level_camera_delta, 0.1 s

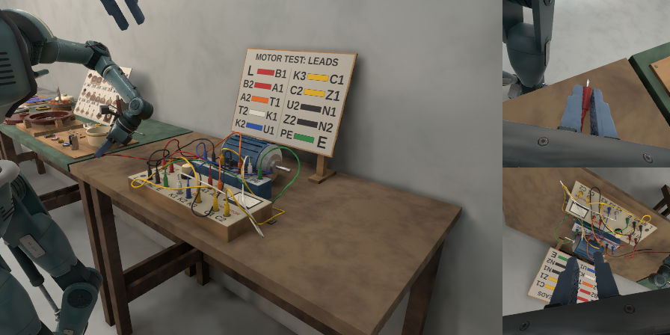R -203 -12 645, 31 87 38, -95 31 8, 20. L -509 394 1125, -71 69 -15, -23 -2 97, 11. Base. Camera 456, 0 37 93, 100 0 0

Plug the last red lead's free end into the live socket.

R500500500 L506441498512499482489 B500500500
